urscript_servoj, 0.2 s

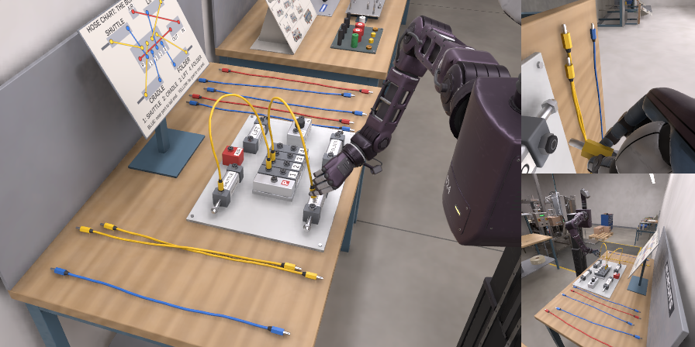R joints 6 86 -76 100 59 39 -56, 315 -360 972, 73 -11 -67, 27 95 14, 1, tips 14 31 104, 13 51 106, 5 38 52, -9 36 47, -18 35 43. Torso joints 872. Base. Camera 400 625 1839, 4 -77 -64, -100 -5 -1
servoj([0.0998, 1.5022, -1.3333, 1.7402, 1.0363, 0.6876, -0.9849])
rq_move(251)
set_thumb([0.014, 0.031, 0.104])
set_index([0.013, 0.051, 0.106])
set_middle([0.005, 0.038, 0.052])
set_ring([-0.009, 0.036, 0.047])
set_little([-0.018, 0.035, 0.043])
set_torso([0.872])
set_base([0.000, 0.000, 0.0000])

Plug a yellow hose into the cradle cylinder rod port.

servoj([0.1003, 1.4985, -1.3313, 1.7386, 1.0414, 0.6806, -0.9955])
rq_move(254)
set_thumb([0.015, 0.045, 0.099])
set_index([0.016, 0.035, 0.100])
set_ring([-0.009, 0.037, 0.047])
